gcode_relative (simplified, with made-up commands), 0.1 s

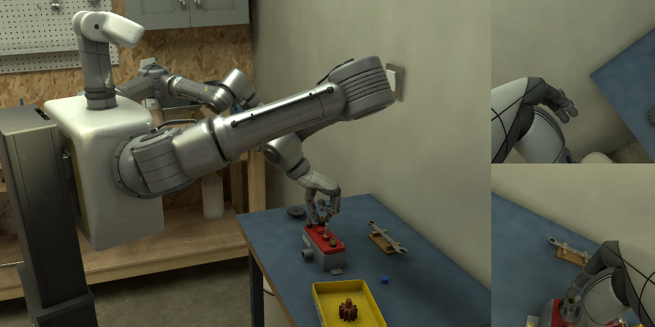R 534 -183 86, 0 0 -100, 79 -61 0, 1, tips 16 37 134, 18 62 136, 7 47 78, -11 43 70. L 603 128 182, 0 0 -100, -95 31 0, 69, tips 12 -8 134, 25 -93 136, 7 -93 135, -11 -43 71. Base. Camera -232 -1016 692, 50 78 -37, 83 -55 -4

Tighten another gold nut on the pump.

T1 G91 G1 X0.0 Y0.0 Z0.0 A0.0 B0.0 C-10.0 S0.0
T1 M100 (middle) 0.0 -0.4 -1.1
T1 M100 (ring) 0.0 0.1 -1.8
T2 G91 G1 X0.0 Y0.0 Z0.0 A0.0 B0.0 C0.0 S68.9
